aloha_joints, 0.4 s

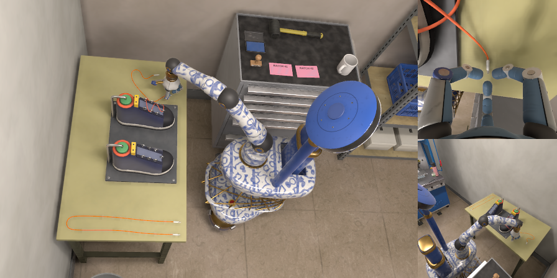R joints 17 39 -21 71 13 73 68, 535 -276 29, -2 0 -100, -28 -96 1, 19, tips 0 -17 132, 15 9 132, -15 9 132. Torso joints 346. Base. Camera 627 930 1962, -14 -44 -89, -99 -2 17
[0.304, 0.687, -0.369, 1.236, 0.228, 1.277, 1.188, 0.13, 0.000, -0.017, 0.132, 0.015, 0.009, 0.132, -0.015, 0.009, 0.132, 0.346, 0.000, 0.000, 0.000]

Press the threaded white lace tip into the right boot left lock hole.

[0.401, 0.658, -0.207, 1.251, 0.147, 1.237, 0.510, 0.13, 0.000, -0.017, 0.132, 0.016, 0.009, 0.132, -0.016, 0.009, 0.132, 0.346, 0.000, 0.000, 0.000]
